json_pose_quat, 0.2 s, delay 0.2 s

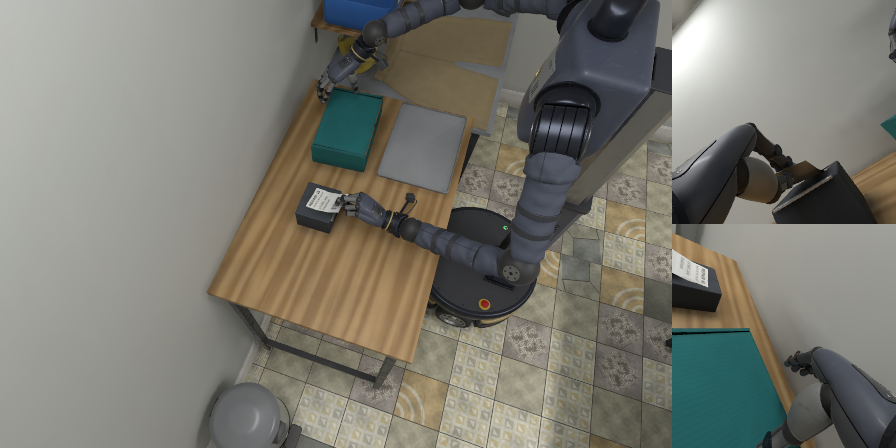R 661 -20 153, 6 7 -100, 69 72 9, 96, tips 15 -12 123, 21 105 124, 4 106 125, -12 107 122, -28 105 102. L 510 327 108, 90 6 -42, -42 -3 -91, 0, tips 15 -40 124, 24 -50 126, 6 -53 125, -10 -43 56, -22 -42 51. Base. Camera 258 923 1217, 19 -42 -89, -92 -39 -1
{"right": {"position": [0.661, -0.020, 0.153], "rotation": [0.017, 0.370, 0.928, 0.042], "gripper": 0.096, "thumb": [0.015, -0.012, 0.123], "index": [0.021, 0.105, 0.124], "middle": [0.004, 0.106, 0.125], "ring": [-0.012, 0.107, 0.122], "little": [-0.028, 0.105, 0.102]}, "left": {"position": [0.510, 0.327, 0.108], "rotation": [0.393, -0.616, 0.576, -0.366], "gripper": 0.000, "thumb": [0.015, -0.040, 0.124], "index": [0.024, -0.050, 0.126], "middle": [0.006, -0.053, 0.125], "ring": [-0.010, -0.043, 0.056], "little": [-0.022, -0.042, 0.051]}, "base": [0.000, 0.000, 0.000]}

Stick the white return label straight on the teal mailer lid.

{"right": {"position": [0.661, -0.020, 0.154]}, "left": {"position": [0.511, 0.327, 0.138], "rotation": [0.393, -0.616, 0.576, -0.367], "thumb": [0.018, -0.048, 0.121], "index": [0.022, -0.044, 0.123], "middle": [0.005, -0.049, 0.123], "ring": [-0.011, -0.044, 0.055], "little": [-0.021, -0.041, 0.051]}}
